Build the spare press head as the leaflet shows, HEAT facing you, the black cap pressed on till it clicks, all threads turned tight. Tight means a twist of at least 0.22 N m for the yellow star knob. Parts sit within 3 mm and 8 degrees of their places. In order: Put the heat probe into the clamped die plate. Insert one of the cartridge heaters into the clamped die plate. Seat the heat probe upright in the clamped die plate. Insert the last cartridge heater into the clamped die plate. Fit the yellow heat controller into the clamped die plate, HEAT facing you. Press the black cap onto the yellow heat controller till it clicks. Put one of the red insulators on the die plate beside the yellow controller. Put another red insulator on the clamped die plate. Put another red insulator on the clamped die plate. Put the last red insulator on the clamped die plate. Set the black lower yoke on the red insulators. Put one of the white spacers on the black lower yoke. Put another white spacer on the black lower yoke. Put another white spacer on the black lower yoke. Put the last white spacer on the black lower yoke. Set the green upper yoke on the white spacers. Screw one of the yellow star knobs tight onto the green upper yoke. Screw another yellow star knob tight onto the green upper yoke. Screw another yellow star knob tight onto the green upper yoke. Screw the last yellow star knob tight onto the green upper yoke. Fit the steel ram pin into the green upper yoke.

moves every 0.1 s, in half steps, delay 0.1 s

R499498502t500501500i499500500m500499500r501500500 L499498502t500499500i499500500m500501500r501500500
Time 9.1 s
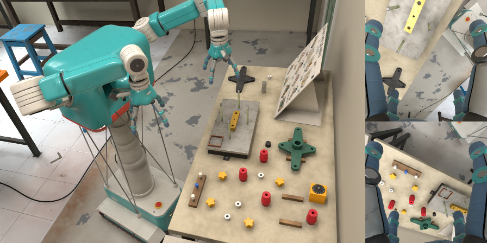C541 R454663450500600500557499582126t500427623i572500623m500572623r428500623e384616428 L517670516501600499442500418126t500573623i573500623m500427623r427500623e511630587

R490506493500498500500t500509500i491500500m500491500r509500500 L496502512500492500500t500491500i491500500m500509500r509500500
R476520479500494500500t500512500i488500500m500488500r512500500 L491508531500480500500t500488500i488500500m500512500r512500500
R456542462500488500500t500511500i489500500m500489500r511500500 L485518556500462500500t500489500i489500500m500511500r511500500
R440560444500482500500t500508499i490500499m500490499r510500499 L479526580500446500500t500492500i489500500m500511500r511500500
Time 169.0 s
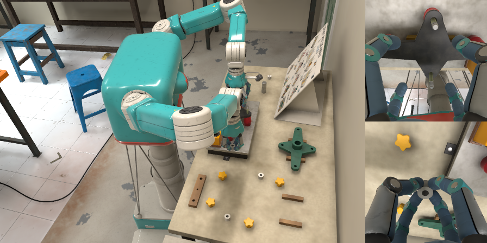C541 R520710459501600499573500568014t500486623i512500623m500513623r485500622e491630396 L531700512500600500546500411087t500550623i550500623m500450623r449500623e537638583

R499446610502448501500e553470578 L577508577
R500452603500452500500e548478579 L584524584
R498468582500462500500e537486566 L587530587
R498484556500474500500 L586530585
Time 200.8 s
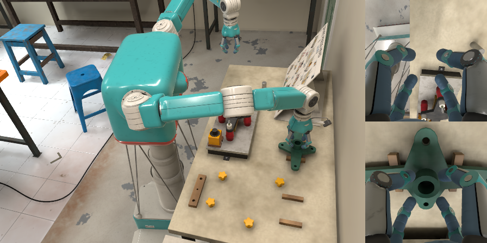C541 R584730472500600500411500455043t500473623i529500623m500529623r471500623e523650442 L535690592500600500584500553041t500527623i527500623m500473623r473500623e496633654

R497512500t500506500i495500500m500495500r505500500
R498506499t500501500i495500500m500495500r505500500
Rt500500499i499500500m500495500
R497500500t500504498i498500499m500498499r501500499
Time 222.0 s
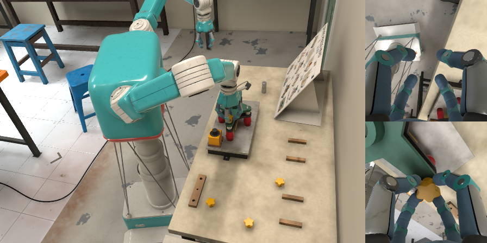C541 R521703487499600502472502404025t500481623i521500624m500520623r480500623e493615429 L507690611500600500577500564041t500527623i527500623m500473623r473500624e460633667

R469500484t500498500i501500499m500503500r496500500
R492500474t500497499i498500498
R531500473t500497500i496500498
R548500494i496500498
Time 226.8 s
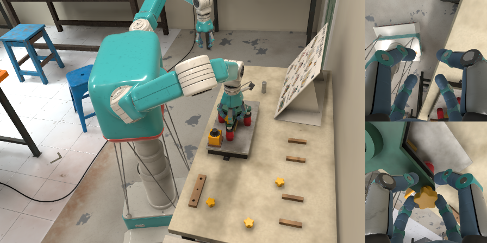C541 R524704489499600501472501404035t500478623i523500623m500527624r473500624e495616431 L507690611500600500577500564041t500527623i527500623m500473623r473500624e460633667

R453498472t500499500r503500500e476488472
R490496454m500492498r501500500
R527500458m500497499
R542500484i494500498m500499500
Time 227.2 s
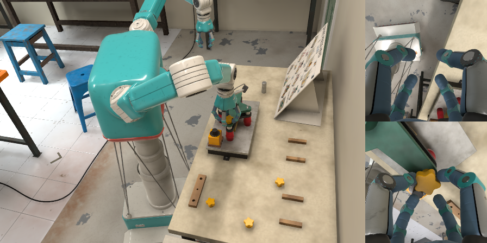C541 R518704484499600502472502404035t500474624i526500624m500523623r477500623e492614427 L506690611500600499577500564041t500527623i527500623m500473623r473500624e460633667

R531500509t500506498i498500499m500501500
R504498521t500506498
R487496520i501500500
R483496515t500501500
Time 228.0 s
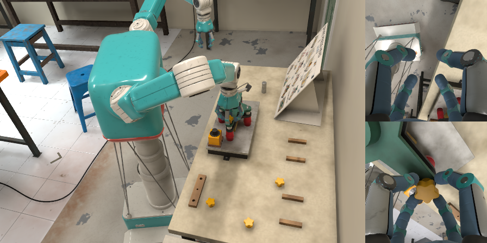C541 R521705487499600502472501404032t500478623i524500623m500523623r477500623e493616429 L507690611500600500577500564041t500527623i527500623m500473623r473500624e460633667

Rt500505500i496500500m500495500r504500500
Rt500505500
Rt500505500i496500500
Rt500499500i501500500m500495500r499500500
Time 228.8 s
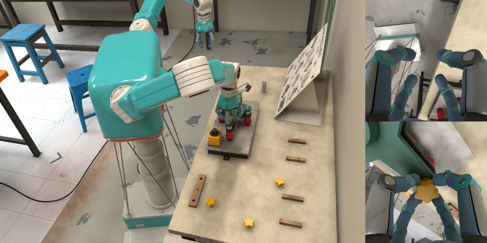C541 R521705487499600502472501404024t500480623i520500622m500518622r480500622e493616429 L507690611500600500577500564041t500527623i527500623m500473623r473500624e460633667

R499496502500516500500m500474483r528500483
R499496502500546500500t500522488i473500484m500475484r527500484e495484514
R499496502500568500500
R499496502500576500500
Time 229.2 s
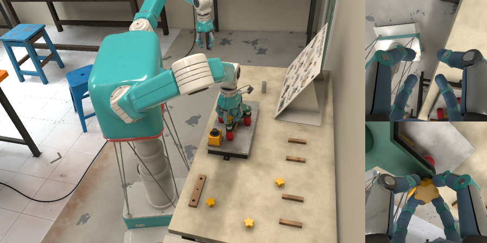C541 R521705487499600502452501412023t500480623i519500622m500517622r481500622e493614430 L507690611500600500577500564041t500527623i527500623m500473623r473500624e460633667

R499496502500572500500
R499496502500562500500
R499496502500556500500
R499496502499556502500e494482521
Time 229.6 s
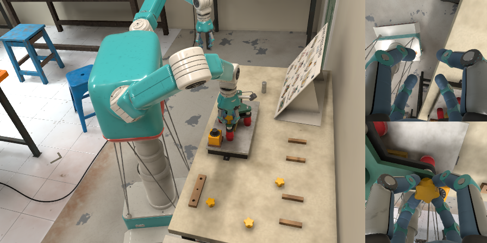C541 R521705487500600503416502446023t500480623i519500622m500517622r481500622e492611432 L507690611500600500577500564041t500527623i527500623m500473623r473500624e460633667

R499496502499556502500
R499496502500554500500e498494506
R499496502500554500500i473499484r527499484e501500498
R499496502500556500500i473499484r527499484
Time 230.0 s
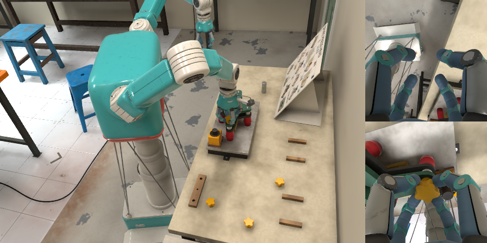C541 R521705487501600502402501482023t500480623i519500622m500517622r481500622e491608435 L507690611500600500577500564041t500527623i527500623m500473623r473500624e460633667

R498496503500548500500i473498484r527498484
R498496503500534500500i474498485m500475485r527498484e499500502
R500496503500524500500i476498485m500476485r528498483
R502496504500520500500t500523487i479498487m500478486r529498483e504506495
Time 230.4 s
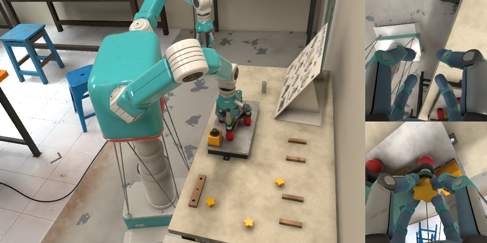C541 R520705486502600502401501512022t500479623i515500621m500515621r480500622e490607436 L506690611500600500577500564041t500527623i527500623m500473623r473500624e460633667

R504496505500520500500i481498489r529498483
R504496505500520500500i481497489r529497483
R504496505500520500500i481497489m499479487r529497483
R504496505500520500500i481497489m499479487r529497483
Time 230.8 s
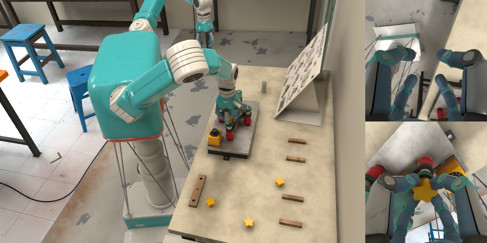C541 R520705486502600501403501524022t500479623i515500621m500515621r479500623e490608435 L506690611500600500577500564041t500527623i527500623m500473623r473500624e460633667

R500498500500500500500i481497489m499479487r529497482
Ri481496489m498479487r529496482
Rt500524486i481496489m498479487r529496482
Ri482496489m498479487r529496482
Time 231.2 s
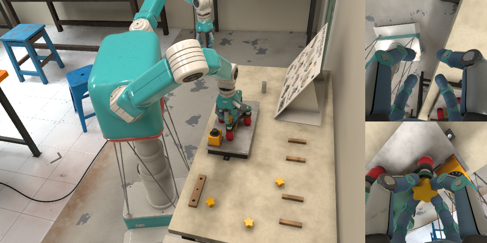C541 R520705486502600501403501526022t500479623i515500621m500514621r479500623e490608435 L506690611500600500577500564041t500527623i527500623m500473623r473500624e460633667

Ri482496489m497480487r529496482
Rt500523487i482497490m498481488r529497483
Rt500512495i491498496m499490495r515498494
R500496500t500499500i500500501m500500501r500500501
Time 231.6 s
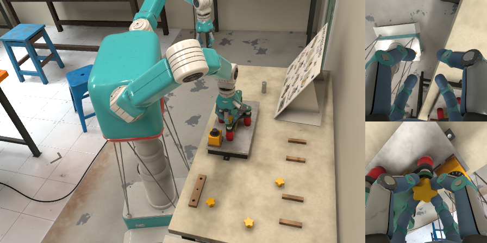C541 R520705486502600501403501526022t500479623i515500621m500515621r479500623e490608435 L506690611500600500577500564041t500527623i527500623m500473623r473500624e460633667

R500494500t500498500i501500500m500502500r499500500
Rt500498500i503500500m500503500r498500500
R502494501t500497499i504500499m500503499r497500499
R502492501t500492499i511500500m500511500r491500499
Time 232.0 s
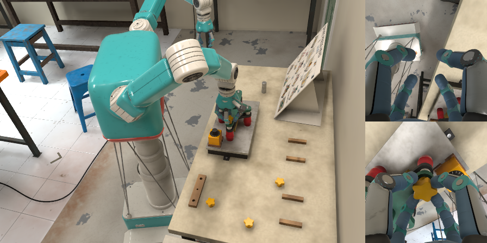C541 R520705486502600501404501526028t500476624i517500622m500518622r477500623e490607435 L507690611500600500577500564041t500527623i527500623m500473623r473500624e460633667

R502480497i514500501m500515501r490500500
R504466491t500495500r494500500
R517472471i507500501m500507501
R538492443i502500501e496530446
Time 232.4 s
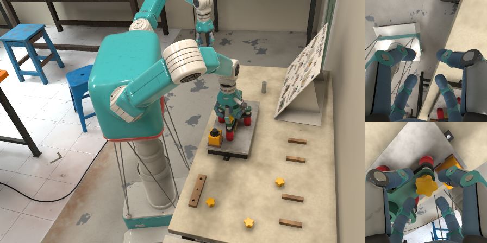C541 R522700485502600501403501526049t500469623i530500622m500531623r469500623e488607434 L507690611500600500577500564041t500527623i527500623m500473623r473500624e460633667

R553514420500498500500e504548438
R563530407500494500500e506552442
R557534418500472500500e507558448
R543528437500442500500e507554458
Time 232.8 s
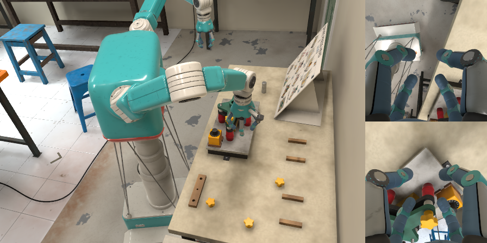C541 R534704468501600502402501522050t500469623i531500623m500532623r469500623e488615422 L507690611500600500577500564041t500527623i527500623m500473623r473500624e460633667

R533522450500424500500e506544469
R530520455498418499500
R528522456498416499500
R531522456500416500500
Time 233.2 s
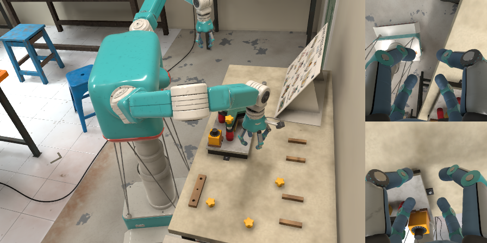C541 R541710457500600501405501468050t500469623i531500623m500532623r469500623e490625415 L507690611500600500577500564041t500527623i527500623m500473623r473500624e460633667

R532522454500416500500
R531522456500416500500
R528524456500416500500
R530524455500416500500e509530494
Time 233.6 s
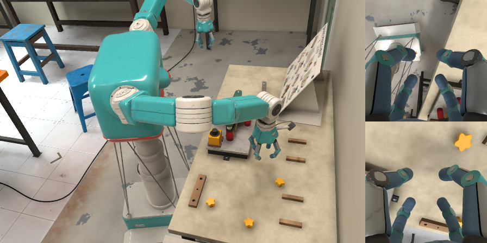C541 R548715448499600501441500419050t500469623i531500623m500532623r469500623e491632411 L507690611500600500577500564041t500527623i527500623m500473623r473500624e460633667

R530524455500414500500e510528497
R530524457500416500500e508526499
R529528459501416498500
R526528459501418498500
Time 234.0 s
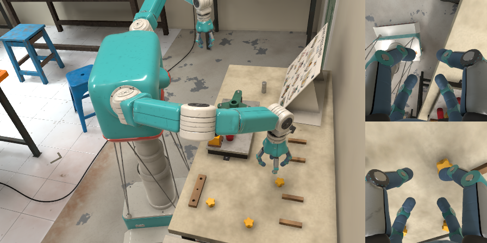C541 R555721438499600500499500400050t500469623i531500623m500532623r469500623e493639411 L507690611500600500577500564041t500527623i527500623m500473623r473500624e460633667

R520526467500432500500
R513520480500450500500
R506512489500468497500
R501504496
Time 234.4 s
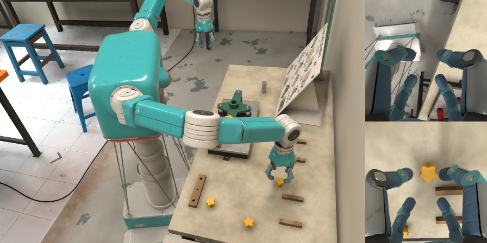C541 R559727432499600500543500410050t500469623i531500623m500532623r469500623e495645410 L507690611500600500577500564041t500527623i527500623m500473623r473500624e460633667

R498498499500498500500
hold
Rt500501500i499500500m500499500
R500504503t500505500i495500500m500495500r504500500
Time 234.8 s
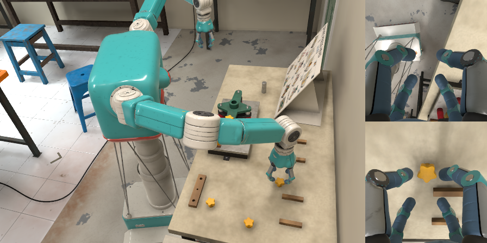C541 R559727432500600500545500411050t500469623i531500623m500532623r469500623e495646410 L507690611500600500577500564041t500527623i527500623m500473623r473500624e460633667

R502516504t500505500
R502528504t500505500i495500500m500495500r504500500
R500532503t500505500i495500500m500495500r504500500
R499530502t500505500i495500500m500495500r504500500
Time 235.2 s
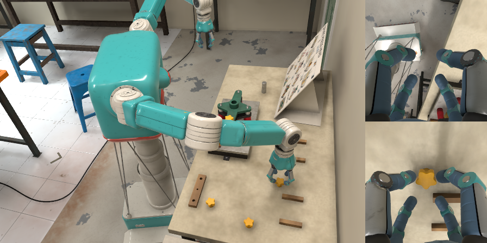C541 R560732433499600500545500411040t500474623i526500623m500527623r472500623e496648411 L507690611500600500577500564041t500527623i527500623m500473623r473500624e460633667

R499524502t500505500i495500500m500495500r504500500
R498518499t500505500i495500500m500495500r504500500
R498510499t500505500i495500500m500495500r504500500
Rt500501500i495500500m500499500r504500500
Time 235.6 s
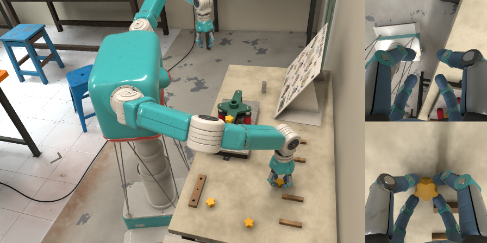C541 R560737433500600500545500411029t500479623i521500623m500522623r477500623e497651412 L507690611500600500577500564041t500527623i527500623m500473623r473500624e460633667

R499500502t500501499i498500499m500498499r501500500
Rt500505498i493500497m500493497r505500498
Rt500509497i489500495m500488495r510500496
Rt500509496i488500495m500487495r512500495
hold
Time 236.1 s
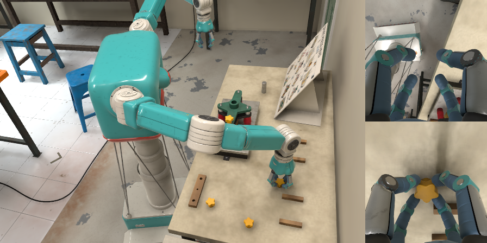C541 R560737433500600500545500411026t500481623i519500623m500521623r478500623e498652412 L507690611500600500577500564041t500527623i527500623m500473623r473500624e460633667

hold
R498484503500496500500i488500495r510500496
R495468514500490500500t500507498i490500496m500491497r508500497
R488448542500474500500t500506498i491500497m500493498r506500498
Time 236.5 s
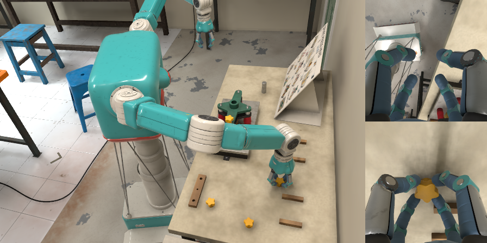C541 R559735433499600500547500412026t500481623i519500623m500520623r479500623e497651412 L507690611500600500577500564041t500527623i527500623m500473623r473500624e460633667

R483438572500458500500m500493497e500458513
R477434593500448500500i491500496m500492497e504454521
R474434603500442500500
R472434607500442500500
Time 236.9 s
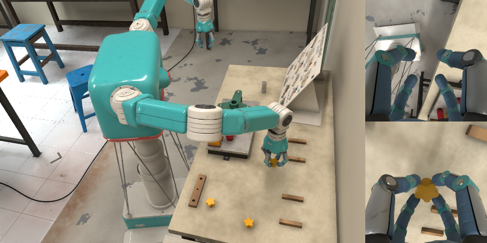C541 R555723449500600499572500431026t500481623i520500623m500521623r478500623e497643414 L507690611500600500577500564041t500527623i527500623m500473623r473500624e460633667

R473436608500442500500
R473438608500442500500
R473440608502442501500
R472440609502442501500e519470555
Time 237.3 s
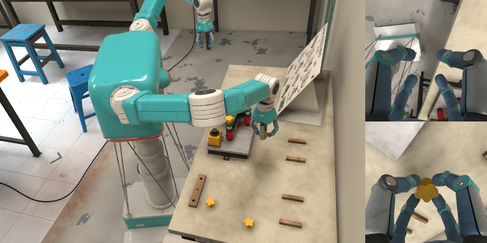C541 R550710473500600499595499468026t500481623i520500623m500521623r478500623e500637421 L507690611500600500577500564041t500527623i527500623m500473623r473500624e460633667

R472442609500442500500e518468562
R472444609500444500500
R472452602500448500500
R478468581502458501500
